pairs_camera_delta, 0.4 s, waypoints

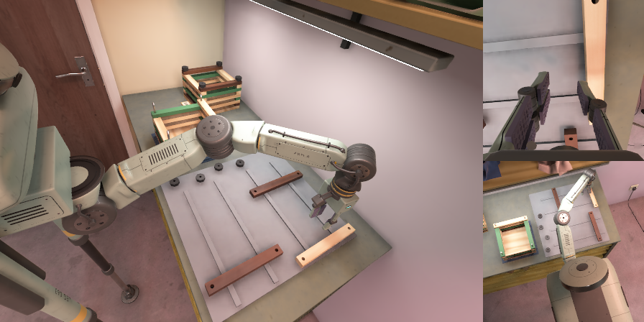R 251 179 692, -11 71 69, 39 67 -63, 38. Base. Camera 674, 10 -72 -69

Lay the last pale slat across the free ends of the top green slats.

position x=+34 y=+46 z=-15 rotation rx=+0.8 ry=-5.5 rz=-5.7 | base forward=+0 left=+0 turn_left=+0.0
